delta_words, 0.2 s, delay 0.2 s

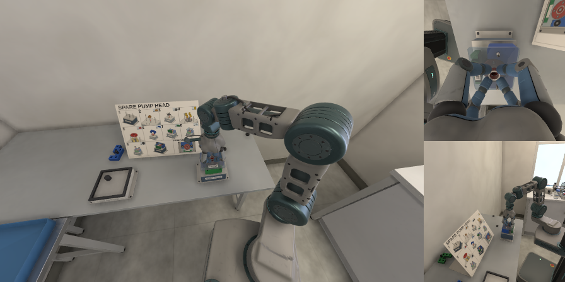R 1 544 377, 1 100 1, 60 -1 80, 22, tips 0 -21 154, 20 0 154, 0 20 154, -20 0 155. Base. Head 12 49. Camera 1540, 0 75 66, 100 0 0

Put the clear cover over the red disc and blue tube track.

R right 2 up 27 away 1 tipaway 1 cw 1 open 21t500491504i512500504m500512505r488500504 B500500500
